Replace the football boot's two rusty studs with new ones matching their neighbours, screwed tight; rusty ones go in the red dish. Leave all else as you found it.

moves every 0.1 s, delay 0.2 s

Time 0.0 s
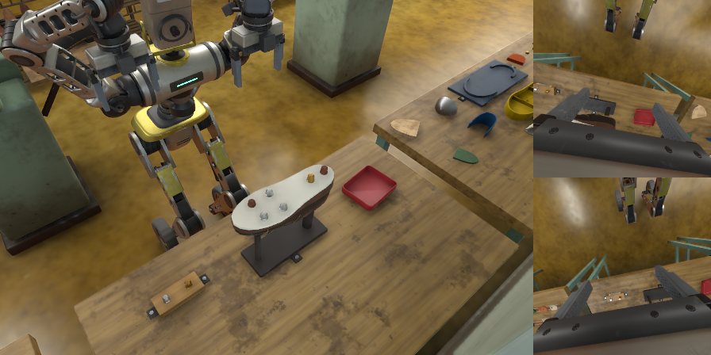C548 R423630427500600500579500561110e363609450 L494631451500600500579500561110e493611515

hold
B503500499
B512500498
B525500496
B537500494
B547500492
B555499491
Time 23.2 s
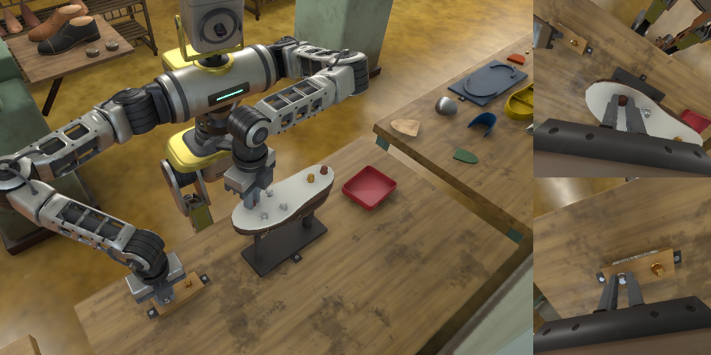C548 R441711344500600500583500555016e376638371 L491664378500600500528500596014e543612428

L499500500500440500500
L499500500500440500500
L499500500499440500500
L499500500500440500500e493485506
L499500499500441500500
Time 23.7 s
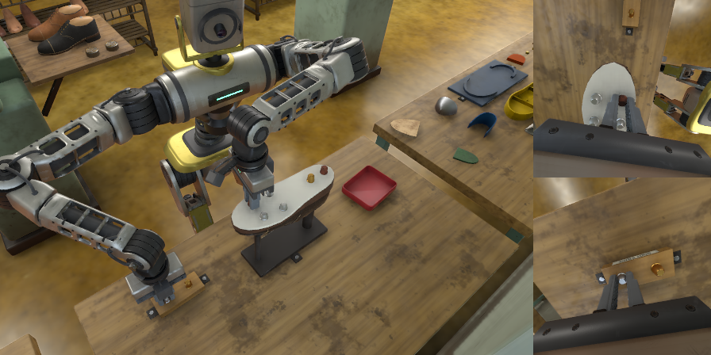C548 R441711344500600500583500555016e376638371 L491664378500600500427500568014e541607430

L499500499499441500500
L499500499499440500500
L500500499500440500500
L500500499500440500500
L500500499500440499500e486484507
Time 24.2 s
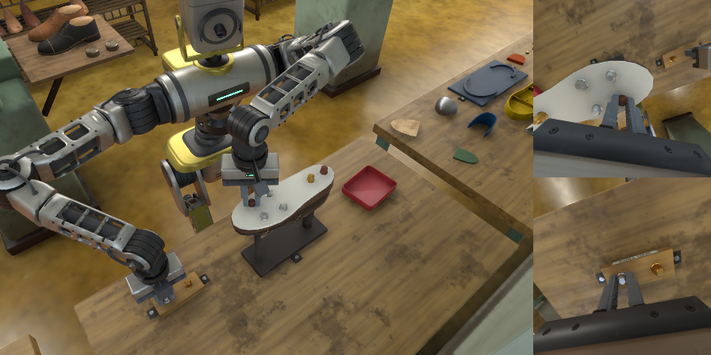C548 R441711344500600500583500555016e376638371 L491664378500600500406500465014e536599433

L500499499500441499500
L500499499499441500500
L500498499500440500500
L500498500500440499500
L500497500500440499500
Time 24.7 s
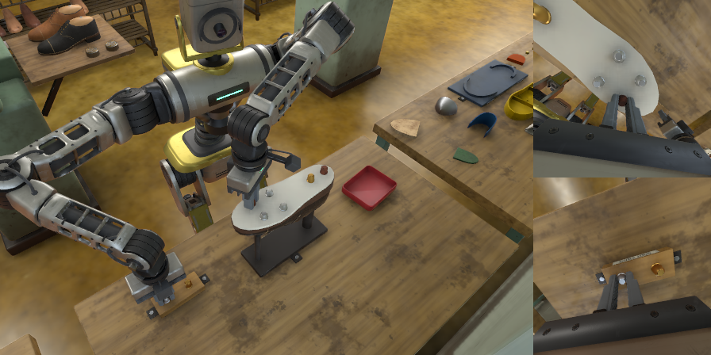C548 R441711344500600500583500555016e376638371 L491664378500600500490500400014e529592437

L500497500500441500500
L500496500500454500500
L500496500500477499500
hold
hold
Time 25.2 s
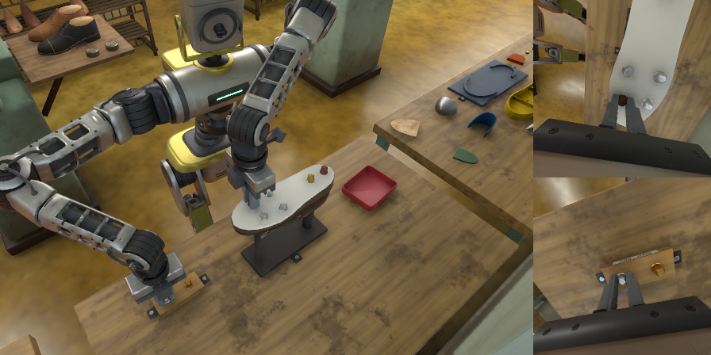C548 R441711344500600500583500555016e376638371 L491664378500600500561500421014e522587440

L500500500500500500500
hold
hold
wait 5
L500500500500500500512
hold
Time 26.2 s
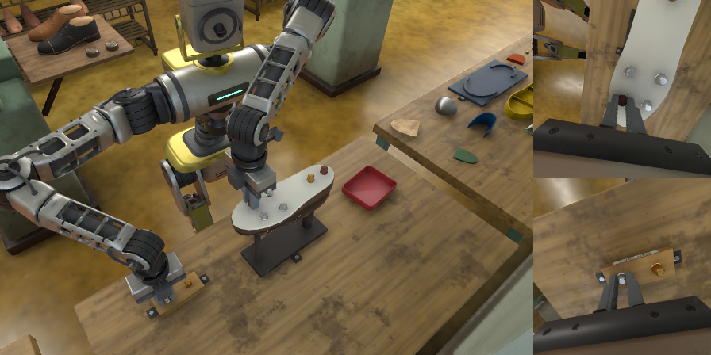C548 R441711344500600500583500555016e376638371 L491664378500600500561500421014e522587440

hold
hold
hold
L500499500500516500500
L500498501500540500500
L500498501500555500500
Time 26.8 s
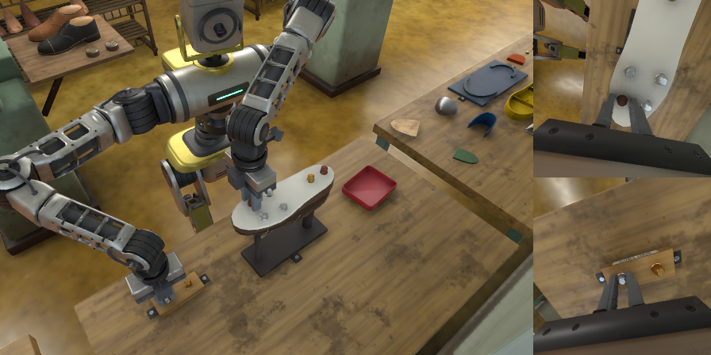C548 R441711344500600500583500555016e376638371 L491663378500600500554500416026e523588439

L500499500500560500500
L500500500500560500500
L500500500500560500500
L500500500500560500500
L500500500500560500500
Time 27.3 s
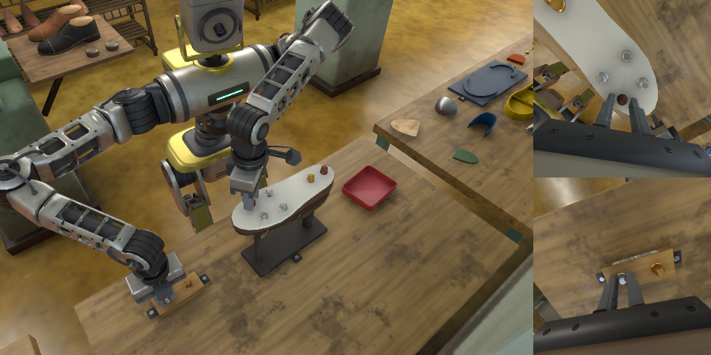C548 R441711344500600500583500555016e376638371 L491663378500600500451500413026e532594436

L500501500500560500500e509512494
L500501500500561500500
L500500500500561500500
L500500500500560500500
L500501500500560500500
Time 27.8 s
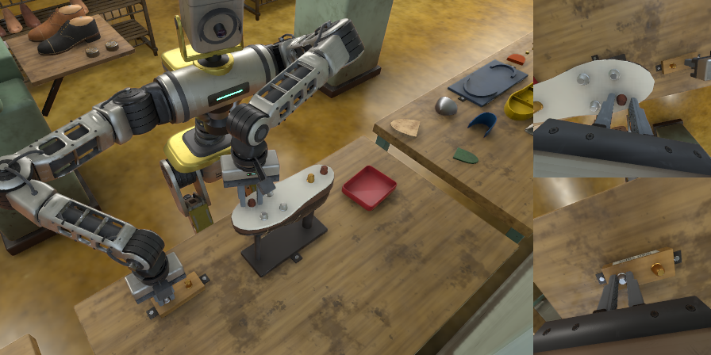C548 R441711344500600500583500555016e376638371 L491663378500600500400500506026e538602432

L500501500500560500500
L500500500500560500500e505510496
L500500500500560500500
L500500500500561500500
L500501500500561500500
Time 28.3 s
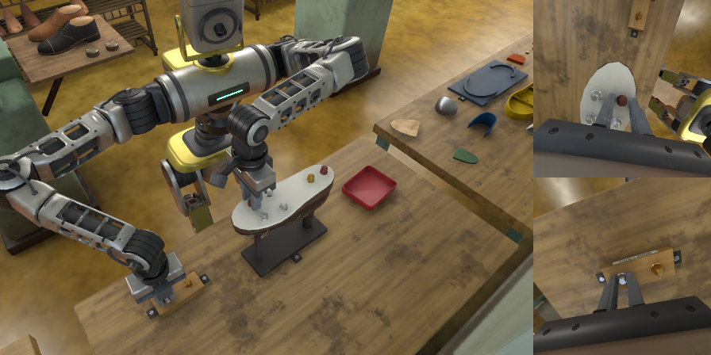C548 R441711344500600500583500555016e376638371 L491663378500600500473500596026e542608430

L500501500500560500500
L500501500500560500500
L500500500500560500500
L500500500500560500500e501508497
L500500500500561499500
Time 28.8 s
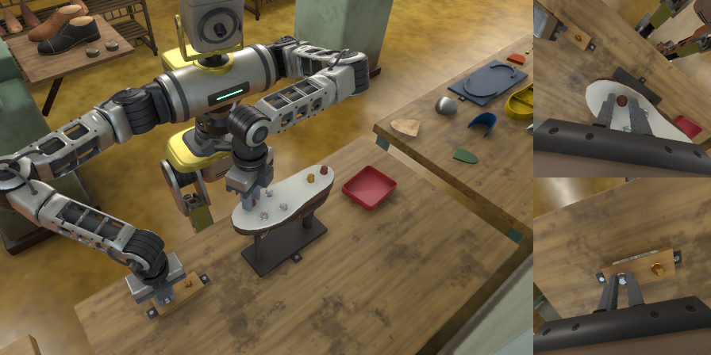C548 R441711344500600500583500555016e376638371 L491663378500600500575500567026e544615427

L500501500500561499500
L500501500500560500500
L500500500500560500500
L500500500500545500500
L499500500501521500500
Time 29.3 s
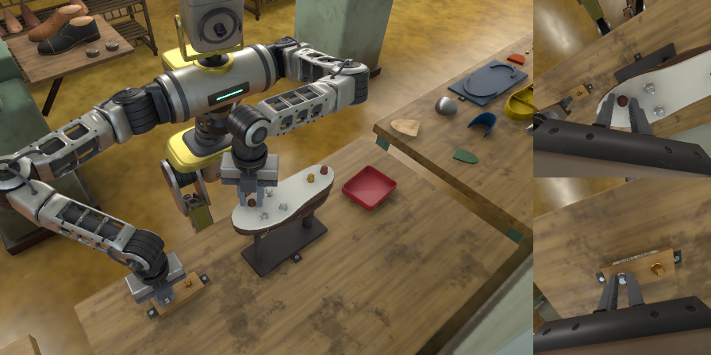C548 R441711344500600500583500555016e376638371 L491664378500600500593500464026e544620426

hold
hold
L500500500500500500474
hold
hold
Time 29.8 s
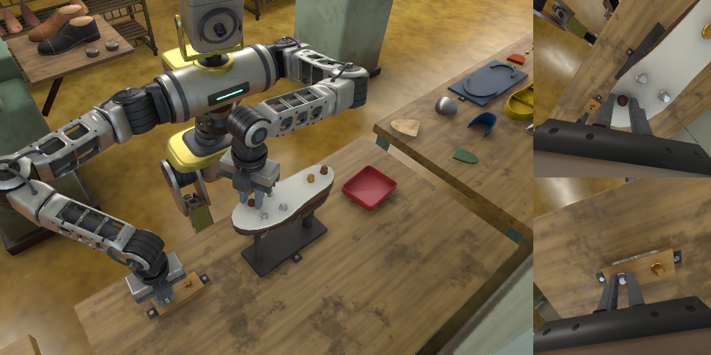C548 R441711344500600500583500555016e376638371 L491664378500600500589500455017e544621425

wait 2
L500500501499484500500
L500500501499460500500e500490503
L500500501500445500500
L500500501500440500500
L499500501500439500500
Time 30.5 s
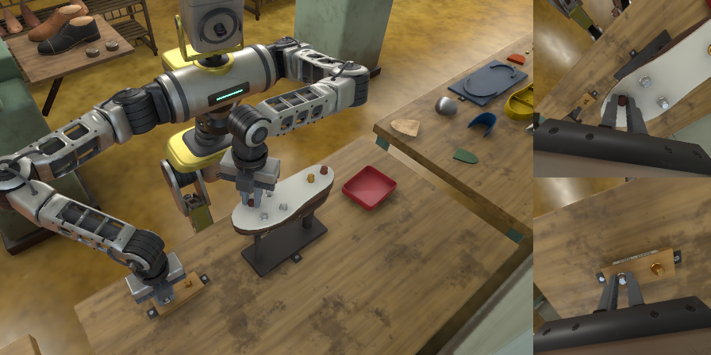C548 R441711344500600500583500555016e376638371 L491664378500600500600500502016e544618426

L499500501500439500500
L499500501500439500500
L499500500500439500500
L499500500500439500500
L499500500500440500500e496486505
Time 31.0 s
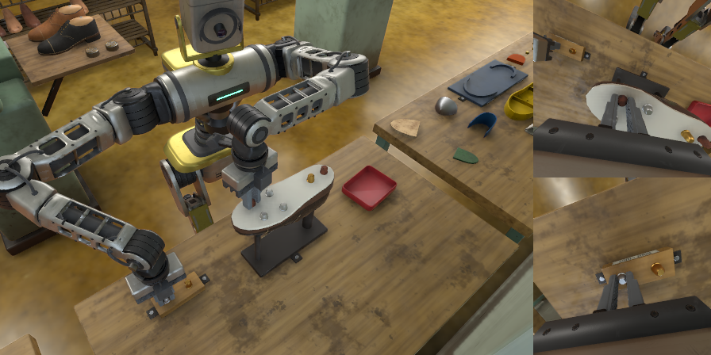C548 R441711344500600500583500555016e376638371 L491664378500600500551500586016e543614428

L499500500500440500500
L499500500500439500500
L499500500500439500500
L499500500500440500500
L499500500500440500500
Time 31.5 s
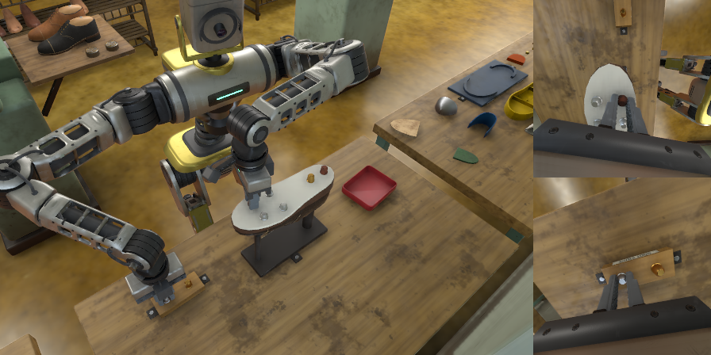C548 R441711344500600500583500555016e376638371 L491664378500600500445500583016e541607430

L499500500499440500500e492485506
L499500500499440500500
L499500500500439500500
L499500500500439500500
L500500500500440500500
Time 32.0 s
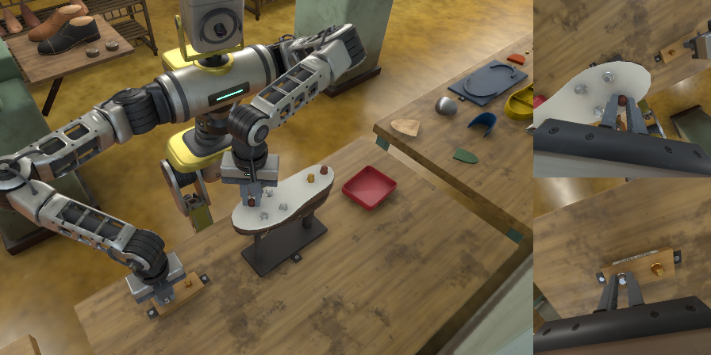C548 R441711344500600500583500555016e376638371 L491663378500600500401500487016e537600433

L500500500500440500500e487484507
L500499500500440500500
L500499500500440499500
L500498500500439500500
L500497500500439500500
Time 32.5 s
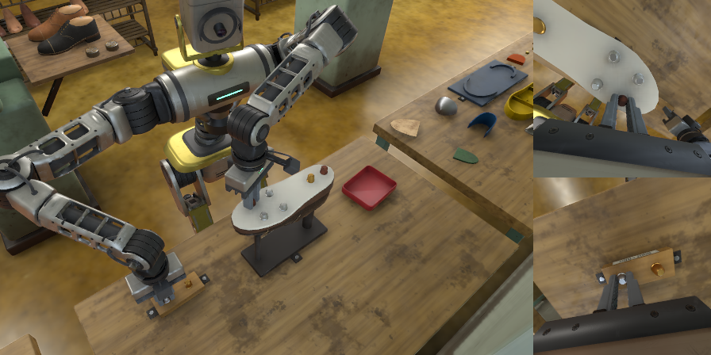C548 R441711344500600500583500555016e376638371 L491663378500600500480500402016e530592437

L500497500500440499500
L500497500500455500500
L500497500500479500500
hold
hold
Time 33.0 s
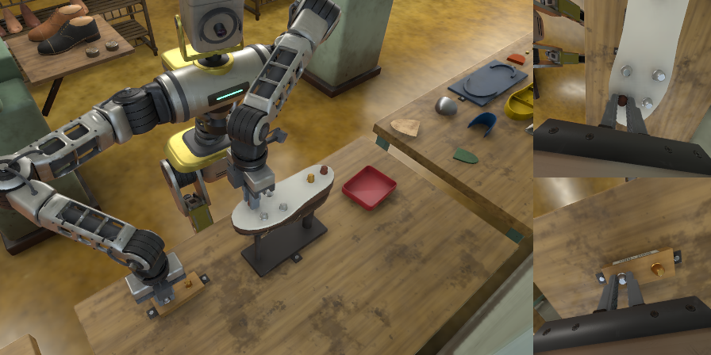C548 R441711344500600500583500555016e376638371 L491663378500600500560500420016e523588439

L500500500500500500500
hold
hold
hold
L500500500500500500510
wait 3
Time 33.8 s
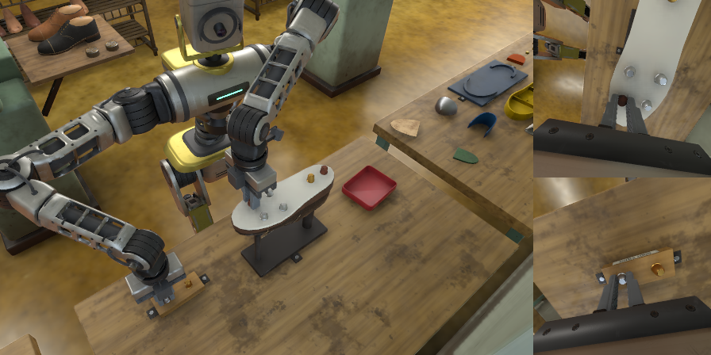C548 R441711344500600500583500555016e376637371 L491663378500600500561500421026e523588439

L500500501500503500500
L500499501500523500500
L500498500500546500500
L500498500500558500500
L500499500500560500500
L500501500500561500500
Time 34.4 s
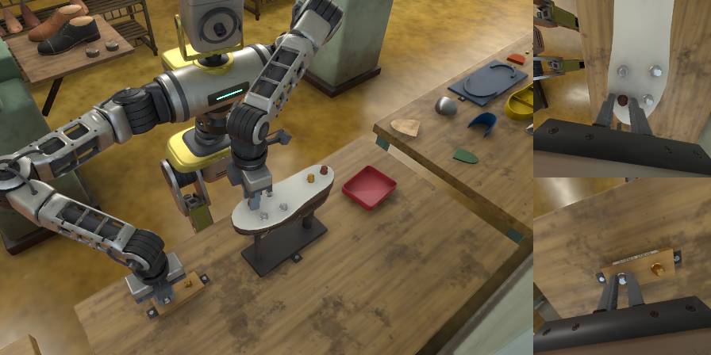C548 R441711344500600500583500555016e376638371 L491663378500600500510500400026e529591438

L500501500500561500500
L500500500500560500500
L500500500500560500500
L500501500500560500500e508511495
L500501500500560500500
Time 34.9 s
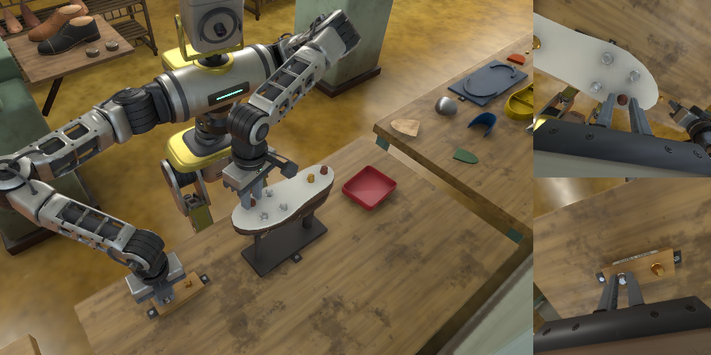C548 R441711344500600500583500555016e376638371 L491663378500600500414500449026e536599434

L500500500500561500500
L500500500500561500500
L500501500500560500500
L500501500500560500500
L500500500500561500500
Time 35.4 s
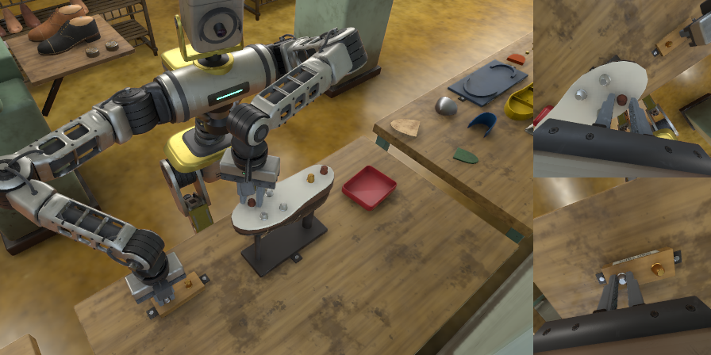C548 R441711344500600500583500555016e376638371 L491663378500600500411500546026e541606431

L500500500500561500500
L500501500500560500500e502509496
L500501500500560500500
L500500500500561500500
L500500500500561500500
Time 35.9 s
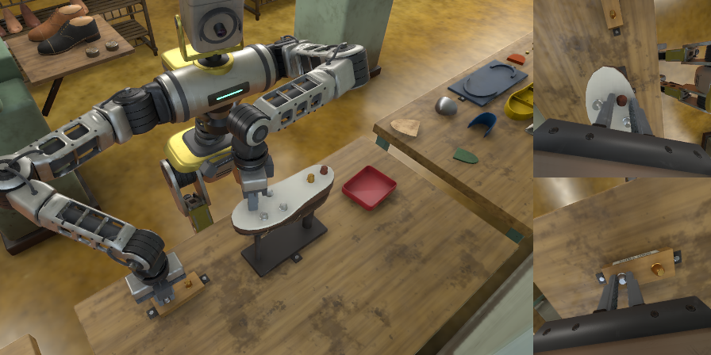C548 R441711344500600500583500555016e376638371 L491663378500600500502500600026e543612428

L500500500500560500500
L500501500500560499500
L499501500500561499500
L499500500501561500500
L500500500501560500500e500505498
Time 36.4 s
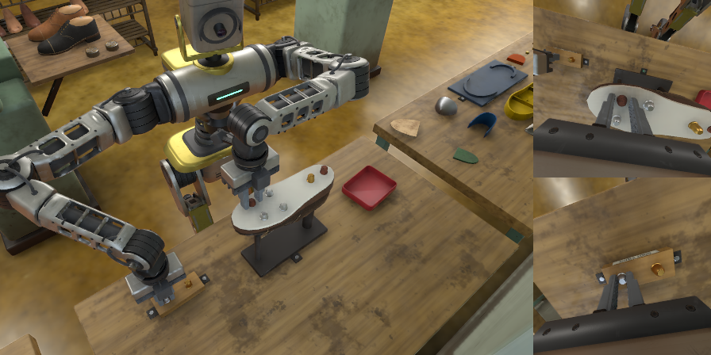C548 R441711344500600500583500555016e376638371 L491663378500600500595500530026e544618426

L501501500500557500500
L500501500500538500500
L500500500500515500500
hold
hold
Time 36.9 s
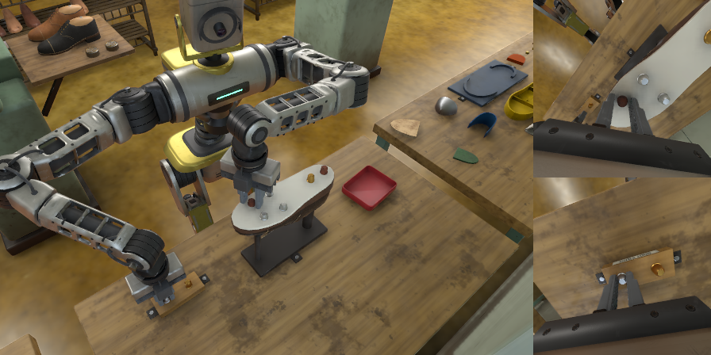C548 R441711344500600500583500555016e376637371 L491664378500600500589500454026e544621426

L500500500500500500474
hold
hold
hold
L500500500500488500500
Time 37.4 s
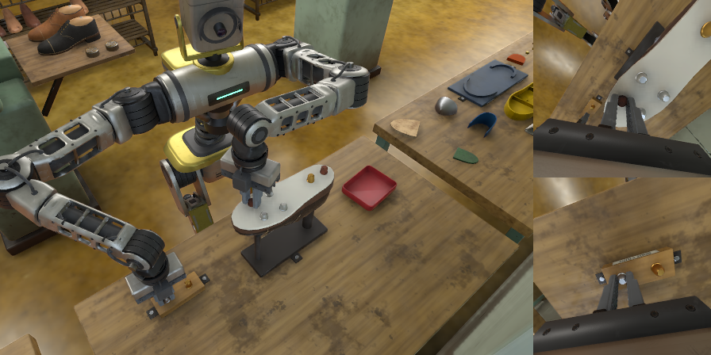C548 R441711344500600500583500555016e376637371 L491664378500600500588500453015e544621426

L500500500500465500500
L500500500500447500500
L499500500500441500500
L499500500500440500500
L499500500500439500500e499489504
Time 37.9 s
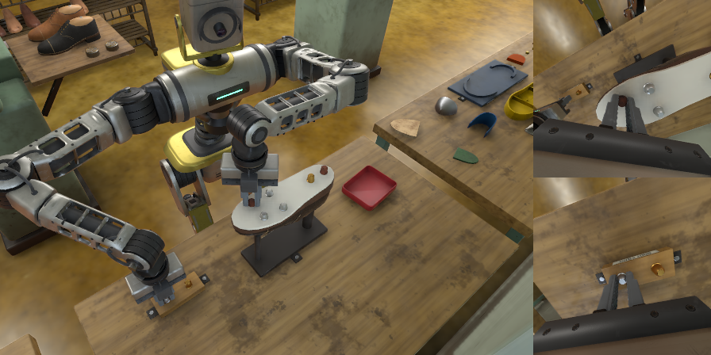C548 R441711344500600500583500555016e376637371 L491664378500600500596500529014e544618426

L500500500499439500500
L500500500500440500500
L500500500500440500500
L499500500499439500500
L499500500500439500500
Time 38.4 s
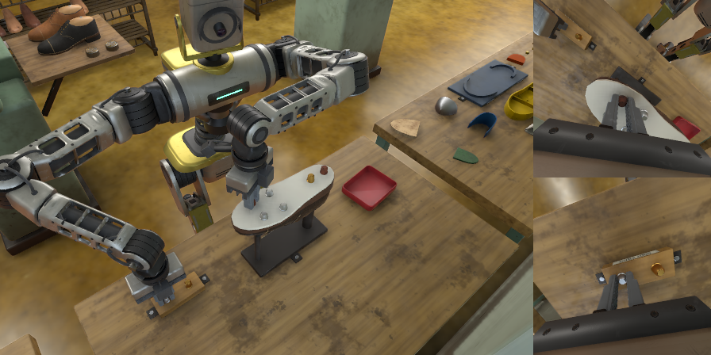C548 R441711344500600500583500555016e376637371 L491663378500600500515500599014e543613428

L499500500500440500500e495486505
L499500500499440500500
L499500500500439500500
L499500500500439500500
L499500500499440500500
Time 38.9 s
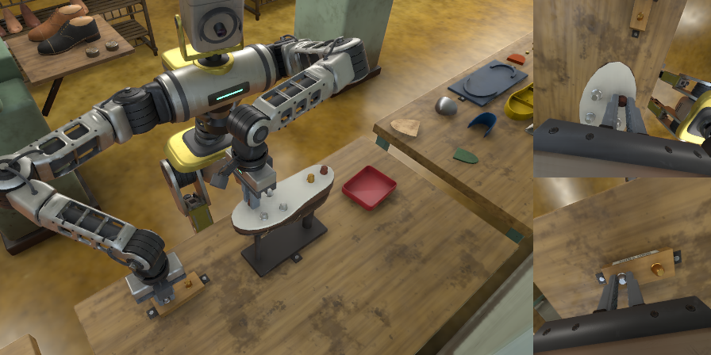C548 R441711344500600500583500555016e376637371 L491663378500600500417500556014e541607430

L499500500500440500500
L499500500500439500500e490484506
L499500500500439500500
L500500500500440500500
L500499500500440500500
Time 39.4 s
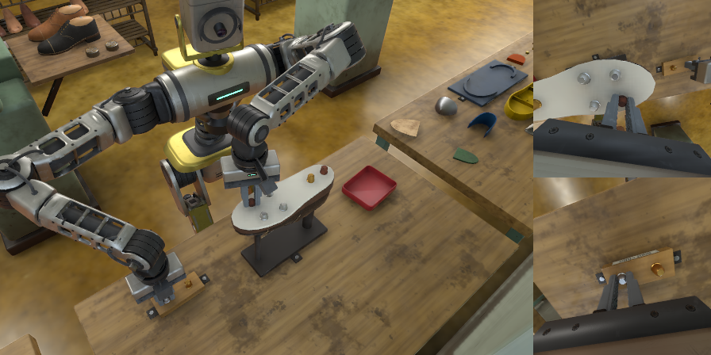C548 R441711344500600500583500555016e376637371 L491663378500600500409500459014e537599433

L500499500500440500500
L500498500500439500500
L500498500500439500500
L500498500500440500500e481485508
L500499500500440500500
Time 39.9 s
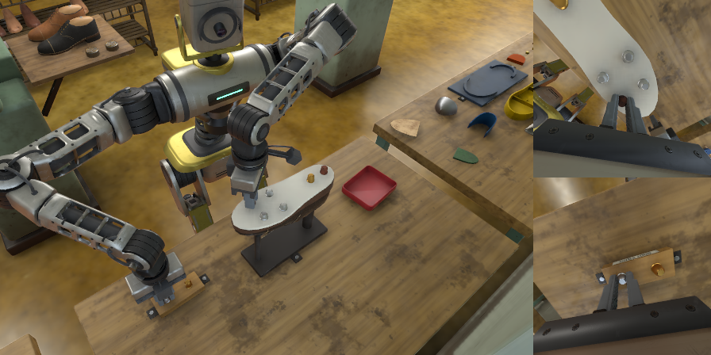C548 R441711344500600500583500555016e376637371 L491663378500600500509500400014e531592437

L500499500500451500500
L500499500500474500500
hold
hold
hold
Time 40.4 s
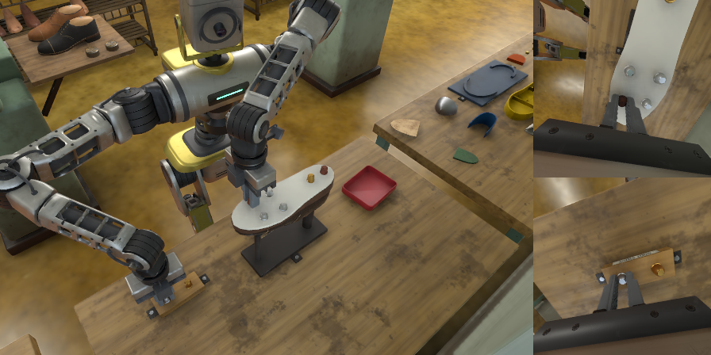C548 R441711344500600500583500555016e376637371 L491662378500600500561500421014e524588439

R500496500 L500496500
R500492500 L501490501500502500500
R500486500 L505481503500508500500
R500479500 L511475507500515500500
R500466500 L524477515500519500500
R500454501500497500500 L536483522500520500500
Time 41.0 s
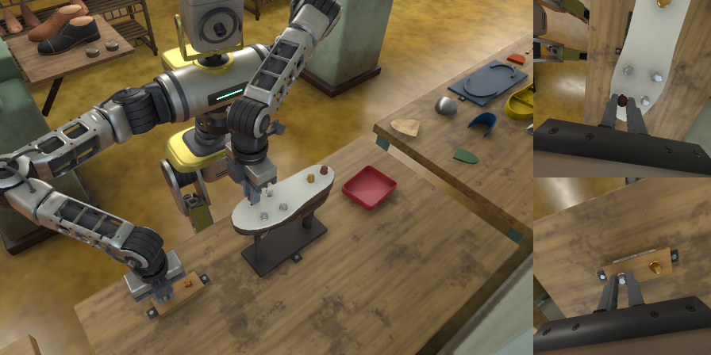C548 R441705344500600500583500555016e375637371 L493655379500600500551500414017e527586442

R500447501500481500500 L543489527500520500500
R500445500500464500500 L545495528501520500500
R501445500500455500500 L545499527501519499500
R503445502500453501500e508482497 L545500527501519499500
R509446506500453501500e512479495 L546500528500519500500
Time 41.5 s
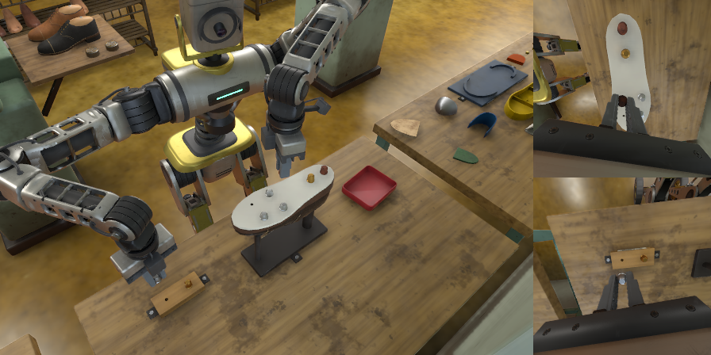C548 R441680344501600500559500581016e375632372 L513650392500600500520500402014e547584457

R516449511500453500500e517478493 L546500528500519500500
R525456517500453500500e522478491 L545500528500520500500
R532464522500454500500e527478490 L545499527501520499500
R539475526500454500500e532480489 L545500528501519499500
R543485529500453500500e535482489 L545500528500519500500
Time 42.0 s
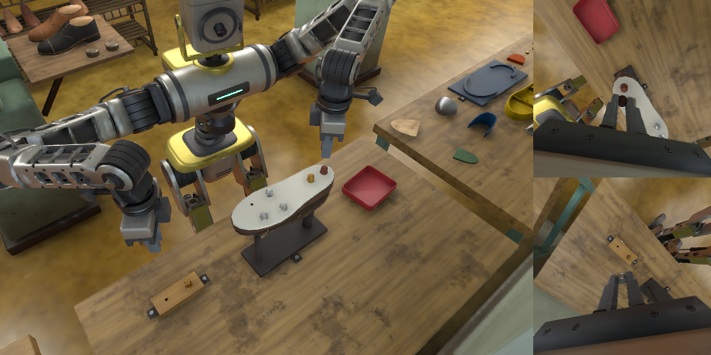C548 R449653350500600500475500597016e385620368 L537650407500600499483499401014e566590475

R546493531500453500500e538485489 L545503527500520500500
R547498531500454500500e541488490 L544508527501520499500
R546502531500454500500e543492492 L540519524501519499500
R545505531500454499500e544495494 L534529521500519500500
R542510528500453499500e542500495 L525540515500520500500e517533517
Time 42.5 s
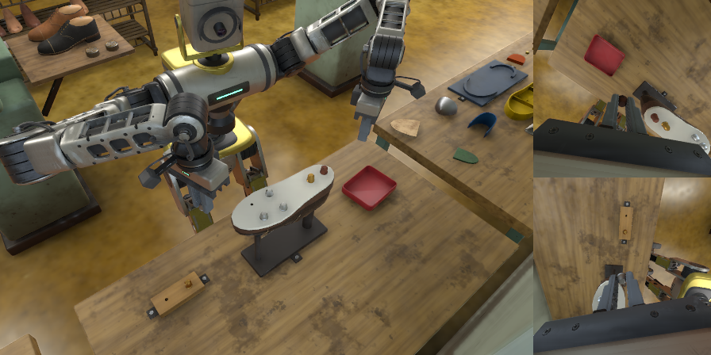C548 R473647366499600500410500543016e407612363 L562652421500600500449500414014e578602493

R537514524500457500500e538504495 L516547509500520500500
R523517514501473500500e524508496 L507551504500519500500
R509516506e507507497 L502552501500519500500e510527499
R500510501 L500548500500520499500e509526496
L500543500500520499500
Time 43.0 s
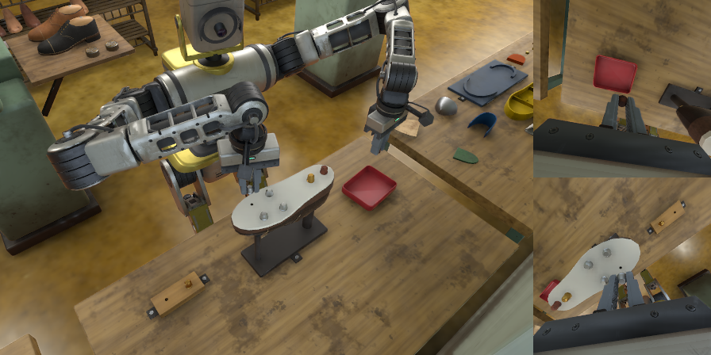C548 R491654378500600500403500477016e423614361 L572676427500600500422500437014e585618498

L500532500499519500500
L499520500499517500500
L500509500500511500500
hold
hold
